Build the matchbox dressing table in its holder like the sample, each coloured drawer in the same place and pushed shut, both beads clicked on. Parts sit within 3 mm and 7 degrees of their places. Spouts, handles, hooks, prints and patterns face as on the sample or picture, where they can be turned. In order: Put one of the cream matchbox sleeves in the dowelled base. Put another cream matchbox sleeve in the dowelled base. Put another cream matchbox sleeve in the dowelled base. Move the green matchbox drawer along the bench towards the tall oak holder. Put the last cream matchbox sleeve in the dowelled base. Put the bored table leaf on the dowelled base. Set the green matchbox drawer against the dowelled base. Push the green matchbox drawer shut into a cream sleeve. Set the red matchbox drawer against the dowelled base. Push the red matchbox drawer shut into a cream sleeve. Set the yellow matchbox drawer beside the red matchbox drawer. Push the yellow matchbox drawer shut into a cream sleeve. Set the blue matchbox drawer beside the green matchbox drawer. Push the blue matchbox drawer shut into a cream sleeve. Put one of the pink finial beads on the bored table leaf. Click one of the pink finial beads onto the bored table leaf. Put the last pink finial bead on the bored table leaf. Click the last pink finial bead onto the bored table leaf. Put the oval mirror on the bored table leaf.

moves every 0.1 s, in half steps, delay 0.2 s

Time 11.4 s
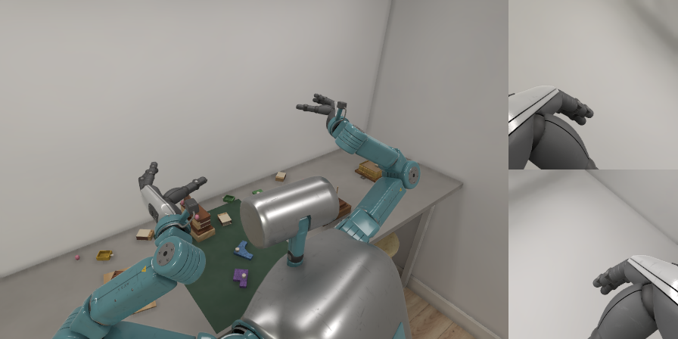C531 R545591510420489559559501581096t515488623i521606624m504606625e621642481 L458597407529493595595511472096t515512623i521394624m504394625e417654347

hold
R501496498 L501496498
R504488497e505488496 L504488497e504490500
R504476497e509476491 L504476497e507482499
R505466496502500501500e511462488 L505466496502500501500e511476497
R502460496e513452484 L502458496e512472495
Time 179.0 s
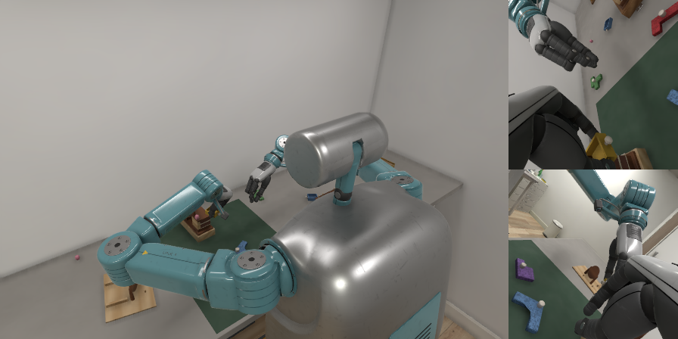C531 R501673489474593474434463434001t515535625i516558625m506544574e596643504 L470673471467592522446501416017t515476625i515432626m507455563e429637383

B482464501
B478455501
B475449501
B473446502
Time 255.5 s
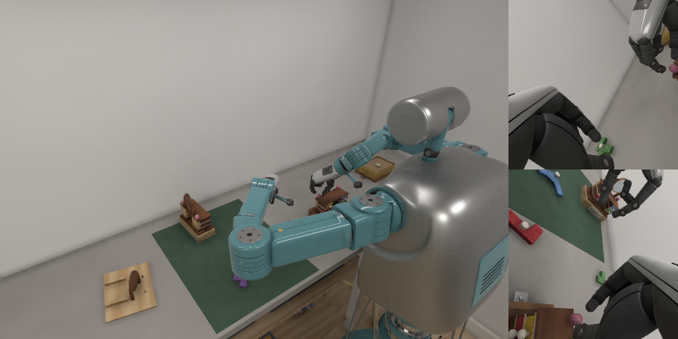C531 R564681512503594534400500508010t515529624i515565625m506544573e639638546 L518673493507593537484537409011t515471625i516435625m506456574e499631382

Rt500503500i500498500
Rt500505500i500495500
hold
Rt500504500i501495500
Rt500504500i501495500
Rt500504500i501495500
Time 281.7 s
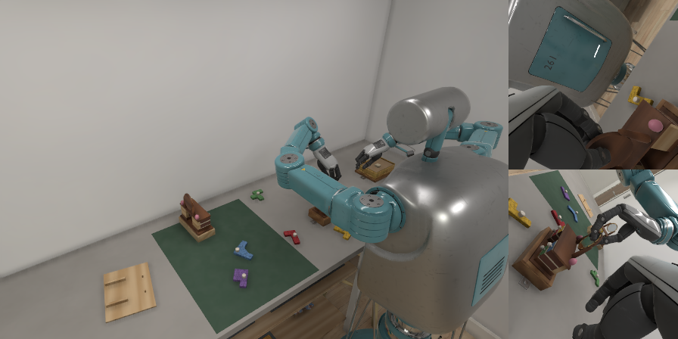C531 R613674548469593522410479462010t515529625i515565626m507543574e719631533 L575673520528595512444506583001t516463623i522447625m504447625e529633471

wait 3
L500502500t501496499i499503499m500502499
L500500500t500501500i500501500m500501500
Li500499500m500499500
L500500500t500501500i500498500m500498500
Lt500502500i500497500m500497500
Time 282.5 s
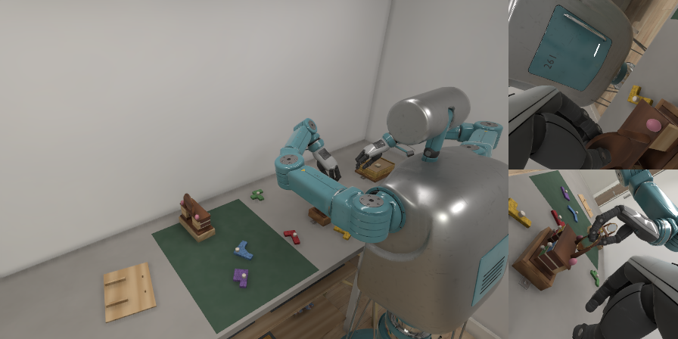C531 R613674548469593522410479462010t515529625i515565626m507543574e719631534 L575674520528595512444507582003t515465624i522447625m504447626e529634471

Lt500503500i500497500m500497500
Lt500508500i500490500m500489500
Li500490500
Lt500504500
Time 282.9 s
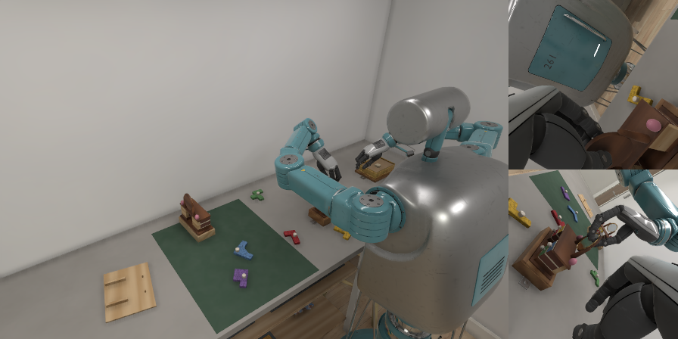C531 R613674548469593522410479462010t515529625i515565626m507543574e719631533 L575674520528595512444507582011t515468624i522443625m504442625e529634471

hold
hold
L500480500t500505501i499494500m500495500
L500458497t500510501i499489500m500489500
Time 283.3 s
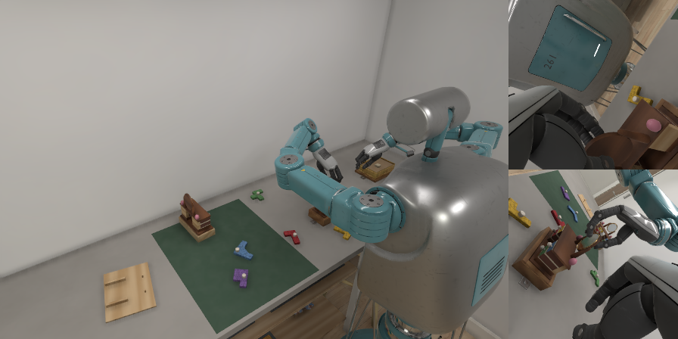C531 R613674548469593522410479462010t515529625i515565626m507543574e719631533 L575674520528595512444507582023t515473624i522435625m504434625e529634471

L499444480t500513500i500487500m500487500e482470490
L497444459e464472475
L496456429i500495500e442484457
L496466409t500502500e433496443
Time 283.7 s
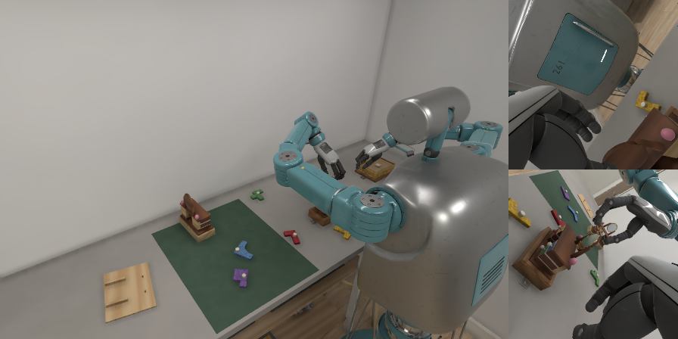C531 R613674548469593522410479462010t515529625i515565626m507543574e719631533 L575664516528595512443506582047t515484624i521422625m504422625e525629469

L495474406e438500442
L495478416e451498448
L497484434
L498488454
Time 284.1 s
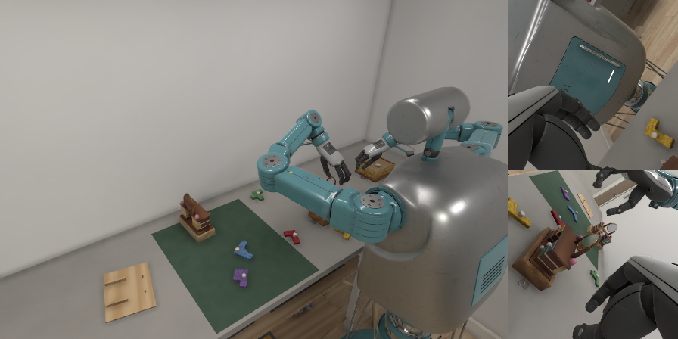C531 R613674548469593522410479462010t515529625i515565626m507543574e719631533 L574658500528595512443506582050t515486624i521421625m504421625e515628460

L500494476
L500498490
hold
hold
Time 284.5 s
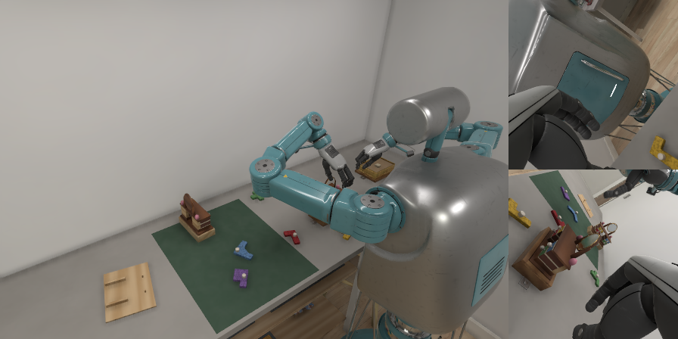C531 R613674548469593522410479462010t515529625i515565626m507543574e719631533 L574656491528595512443506582050t515486624i521421625m504421625e510628453

hold
hold
hold
hold
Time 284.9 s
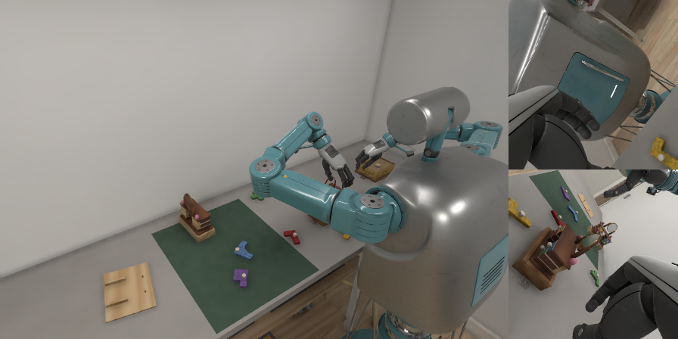C531 R613674548469593522410479462010t515529625i515565626m507543574e719631533 L574656491528595512443507582050t515486624i521421625m504421625e510628453

hold
hold
hold
hold
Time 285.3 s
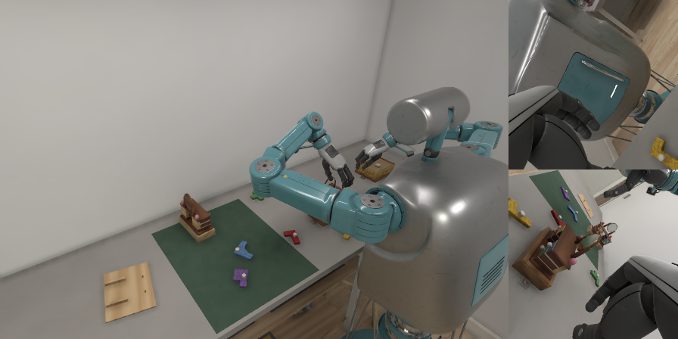C531 R613674548469593522410479462010t515529625i515565626m507543574e719631533 L574656491528595511444507582050t515486624i521421625m504421625e510628453

done
